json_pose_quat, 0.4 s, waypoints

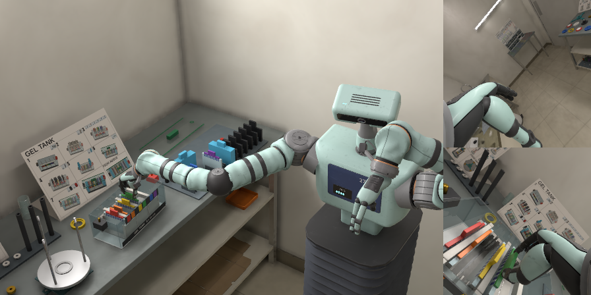R 411 -743 986, 1 -7 -100, 15 -99 7, 20, tips 13 16 104, 13 60 105, 6 37 53. L 454 188 1352, 0 0 -100, -100 0 0, 81, tips 13 10 103, 18 -89 104, 3 -90 105. Base. Camera 1420 576 2203, -64 -55 -54, -62 78 -4
{"right": {"position": [0.411, -0.743, 0.986], "rotation": [0.036, 0.997, 0.074, 0.003], "gripper": 0.020, "thumb": [0.013, 0.016, 0.104], "index": [0.013, 0.060, 0.105], "middle": [0.006, 0.037, 0.053]}, "left": {"position": [0.454, 0.188, 1.352], "rotation": [0.001, -0.707, 0.707, 0.000], "gripper": 0.081, "thumb": [0.013, 0.010, 0.103], "index": [0.018, -0.089, 0.104], "middle": [0.003, -0.090, 0.105]}, "base": [0.000, 0.000, 0.000]}

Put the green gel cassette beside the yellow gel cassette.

{"right": {"position": [0.411, -0.743, 0.973], "gripper": 0.021, "thumb": [0.013, 0.015, 0.105], "index": [0.013, 0.061, 0.105]}}
